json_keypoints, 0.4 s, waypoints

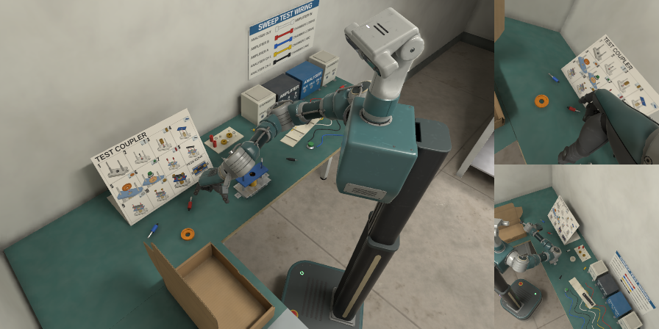R 504 72 165, 1 0 -100, 100 0 1, 72, tips 15 -12 123, 15 106 124, 6 44 75, -10 40 66, -22 40 59. Base. Camera 167 746 1113, 20 -66 -72, -96 -29 0
{"arm": {"points": [503.2, 71.8, 285.1, 458.6, 71.6, 164.6, 550.3, 71.7, 165.6], "thumb": [14.8, -12.1, 122.6], "index": [15.5, 105.6, 123.8], "middle": [6.4, 43.6, 74.7], "ring": [-9.9, 39.9, 65.8], "little": [-21.8, 39.6, 59.3]}, "base": [0.0, 0.0, 0.000]}

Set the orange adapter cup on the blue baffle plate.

{"arm": {"points": [518.6, 80.6, 263.8, 482.6, 80.3, 143.9, 554.4, 80.4, 143.8], "thumb": [14.8, 4.9, 124.4], "index": [14.8, 95.3, 125.4], "middle": [6.4, 43.6, 74.6], "ring": [-9.9, 39.8, 65.8], "little": [-21.6, 39.6, 59.4]}, "base": [-0.1, 0.0, -0.001]}
